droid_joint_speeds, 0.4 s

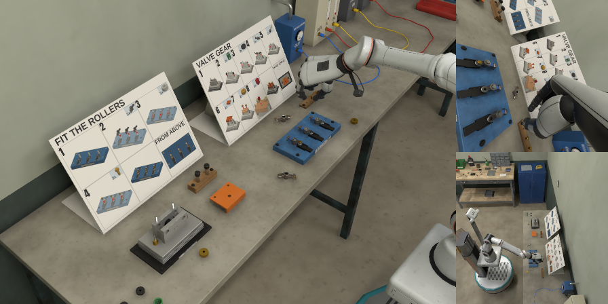R joints 18 12 96 26 40 -96, 723 -139 93, 29 -30 -91, 80 60 6, 6, tips 21 47 177, 22 87 178, 8 61 105, -14 57 94, -30 56 85. Torso joints 346. Base. Camera -44 1082 1099, 51 -54 -67, -72 -69 0

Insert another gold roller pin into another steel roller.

[0.04, 0.35, -0.36, -0.68, -0.28, 1.17, 0.95, 0.000, 0.000, 0.000, 0.000, 0.000, 0.000, 0.000, 0.000, 0.000, 0.000, 0.000, 0.000, 0.000, 0.000, 0.000, 0.000, 0.000, 0.000, 0.000]
